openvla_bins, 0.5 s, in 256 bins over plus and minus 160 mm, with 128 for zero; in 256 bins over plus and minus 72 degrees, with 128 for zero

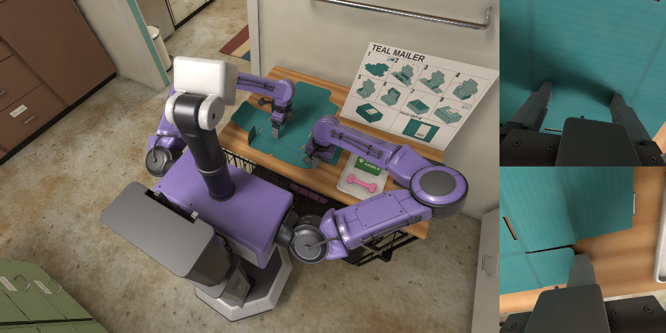R 259 -9 908, 8 53 84, 86 40 -33, 0. L 137 -167 1018, 6 53 85, -50 75 -43, 86. Base. Camera 798, -7 -53 -85

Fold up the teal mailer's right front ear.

111 104 106 128 128 128 0 128 128 128 128 128 128 233 128 128 128
